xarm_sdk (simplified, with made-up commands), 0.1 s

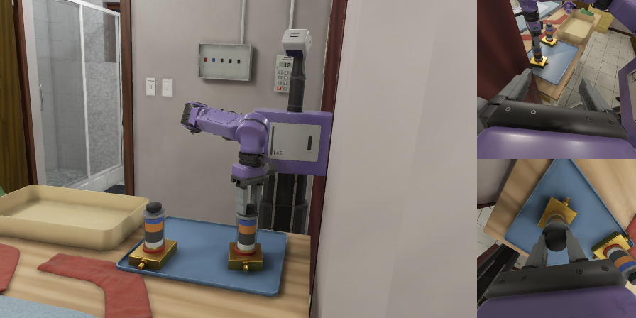R 604 -157 169, 0 0 -100, 70 -71 0, 37. L 390 131 339, 26 -83 -49, -97 -24 -9, 94. Base. Camera 1495 -147 521, -97 -5 -24, -6 100 5
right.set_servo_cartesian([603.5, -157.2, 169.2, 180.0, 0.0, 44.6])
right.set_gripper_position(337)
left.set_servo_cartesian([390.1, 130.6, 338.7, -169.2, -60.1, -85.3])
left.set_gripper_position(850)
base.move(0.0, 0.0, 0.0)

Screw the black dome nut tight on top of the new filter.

right.set_servo_cartesian([603.7, -157.1, 158.2, 180.0, 0.0, 24.1])
right.set_gripper_position(265)
left.set_servo_cartesian([391.9, 130.1, 338.4, -169.4, -60.1, -85.1])
